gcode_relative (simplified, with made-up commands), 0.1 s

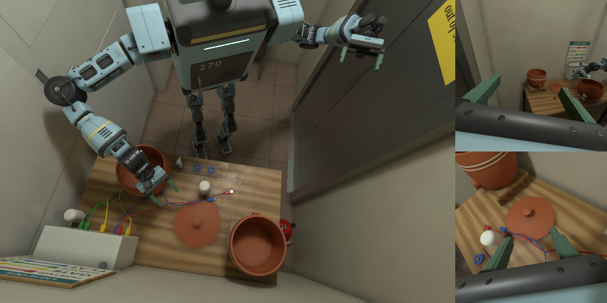R 508 -368 173, 63 33 -70, 43 -90 -3, 70. L 342 434 484, 72 -69 -7, -69 -70 -19, 110. Base. Camera 725 -266 1103, -32 19 -93, 34 94 7

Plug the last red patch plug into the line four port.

T1 G91 G1 X-2.5 Y18.6 Z-6.6 A0.7 B-0.6 C5.4 S69.8
